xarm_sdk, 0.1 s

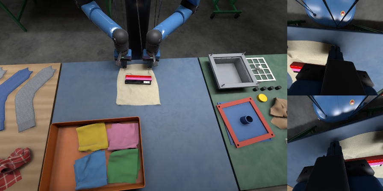R 242 -76 13, 0 0 -100, 1 100 0, 6. L 236 87 13, 0 1 -100, 1 100 1, 6. Base. Camera 738 10 704, -39 5 -92, 0 100 6
right.set_servo_cartesian([241.7, -75.8, 13.3, 179.8, 0.2, 179.7])
right.set_gripper_position(52)
left.set_servo_cartesian([235.9, 86.6, 13.5, 179.6, 0.2, 179.4])
left.set_gripper_position(50)
base.move(0.0, 0.0, 0.0)

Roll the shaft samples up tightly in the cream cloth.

right.set_servo_cartesian([242.3, -73.8, 11.6, 179.8, -0.2, 179.7])
right.set_gripper_position(33)
left.set_servo_cartesian([235.2, 84.6, 10.2, 180.0, -0.1, 179.4])
left.set_gripper_position(34)
